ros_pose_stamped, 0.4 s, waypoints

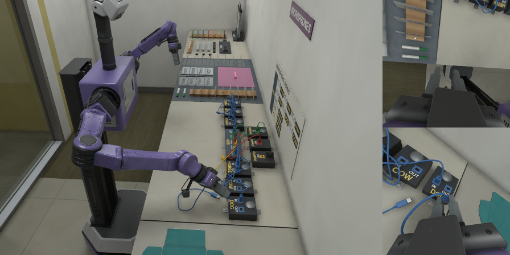R 581 -463 109, 71 1 -70, 49 -72 49, 15. L 310 490 263, 20 -22 -96, -6 -98 21, 28. Base. Camera 505 -1312 951, -5 84 -54, 100 6 0
right_pose: {position: {x: 0.5805, y: -0.4632, z: 0.1089}, orientation: {x: 0.855, y: 0.345, z: 0.360, w: 0.141}}
right_gripper: {position: 0.0148}
left_pose: {position: {x: 0.3105, y: 0.4903, z: 0.2634}, orientation: {x: 0.989, y: -0.020, z: 0.104, w: 0.108}}
left_gripper: {position: 0.0278}
base: {forward: 0.0000, left: 0.0000, turn_left: 0.000}

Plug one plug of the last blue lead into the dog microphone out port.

right_pose: {position: {x: 0.6071, y: -0.4712, z: 0.1028}, orientation: {x: 0.920, y: 0.067, z: 0.385, w: 0.030}}
right_gripper: {position: 0.0000}
left_pose: {position: {x: 0.3104, y: 0.4902, z: 0.2635}, orientation: {x: 0.989, y: -0.020, z: 0.104, w: 0.108}}
